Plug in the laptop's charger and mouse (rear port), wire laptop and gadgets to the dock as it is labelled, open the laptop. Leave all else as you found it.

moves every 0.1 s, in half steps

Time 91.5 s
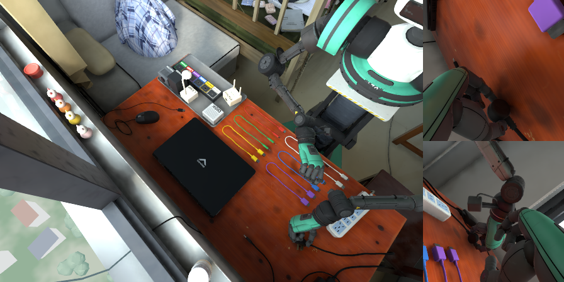C566 R583694295484572432521436427015t517526606i517568608m506544574r490540566l478539560e560688425 L574713245506568427589463473018t515478624i516433625m506456573r490460564l479461558e674662279

Lt502476493i503522493m500500497r500500497l501500497
Lt501485496i501514496m500500497r500500497l501500498
Lt502487497i501513497m500500497l501500498
Lm500500497r500500497l500500498
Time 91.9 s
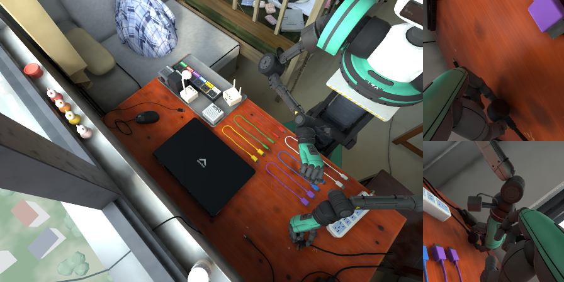C566 R583694295484572432521436427015t517526606i517568608m506544574r490540566l478539560e560688425 L574713245506568427589463473018t515477624i515433625m507456569r490460561l479460555e674662279

Lt502486497m500500497l500500498
hold
Lm500500497r500499498l500499498
hold
hold
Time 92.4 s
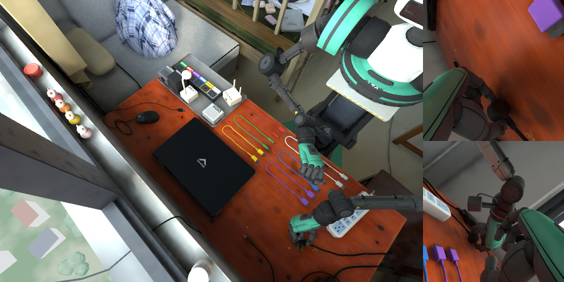C566 R583694295484572432521436427015t517526606i517568608m506544574r490540566l478539560e560688425 L574713245506568427589463473018t515477624i515433625m507456565r490460558l479460552e674662279

L502474501504498499500m500499498r500499499l500499499
L506450500508496500500
L515442498520494504500t501484497i502515496r499499499l500499499
L525452501530490503500t500486497i502514496r499499499
